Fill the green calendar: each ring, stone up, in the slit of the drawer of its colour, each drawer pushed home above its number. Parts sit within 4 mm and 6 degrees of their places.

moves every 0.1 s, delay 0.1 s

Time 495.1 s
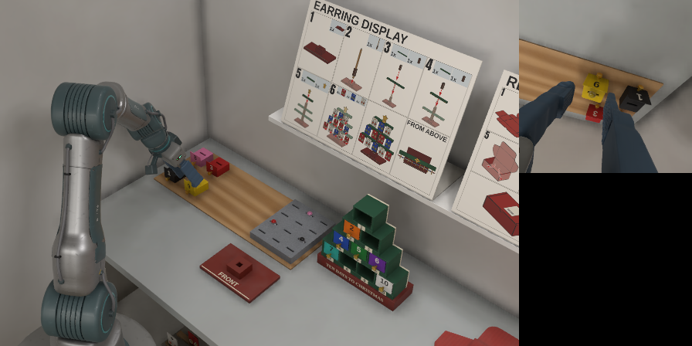C538 R447799637531589533427501568049e414685540

hold
R500499499
hold
R500500499501501500500
R500504500501503500500
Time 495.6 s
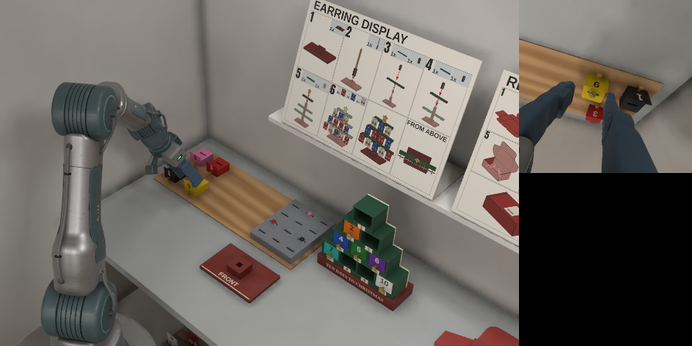C538 R447800637531589533427500569049e414685540

R500509501501505500500
R500514501501504500500
R500516500
R500515498500501500500
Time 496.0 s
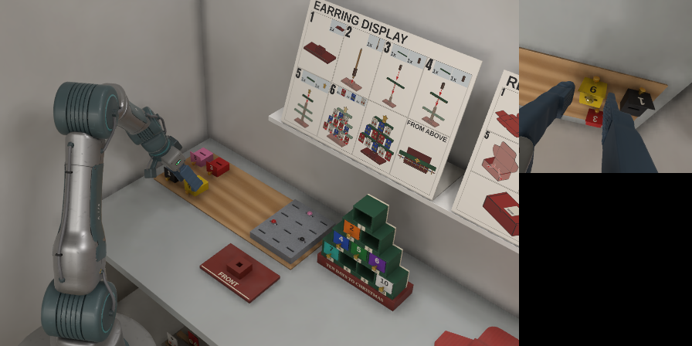C538 R447805638533589532431500572049e415687544

R500512498
R501509498
R501506498
hold
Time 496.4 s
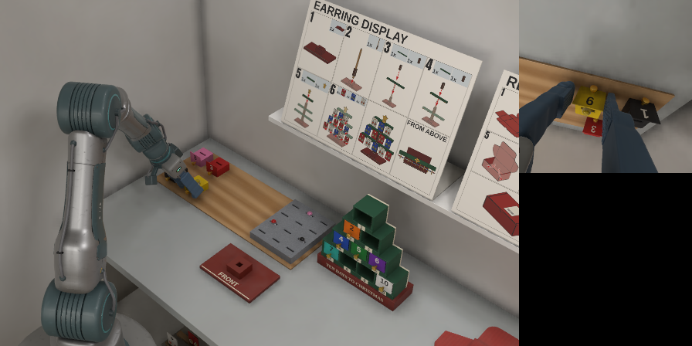C538 R447810637533589531431500573049e415689547

hold
hold
R500498499500500500491
hold
hold
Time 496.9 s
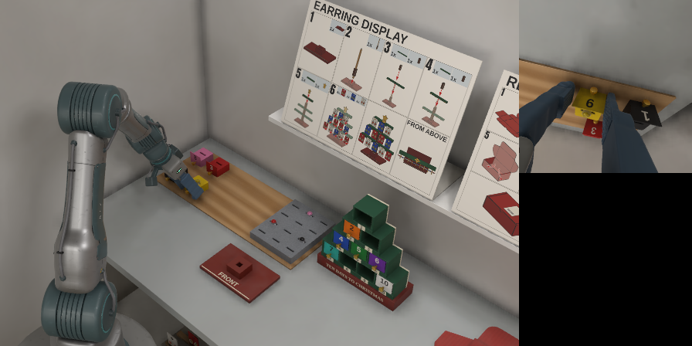C538 R447810637533589532431500573049e415689547

hold
R500492499
R500480499500500500497
R503466496501500500497
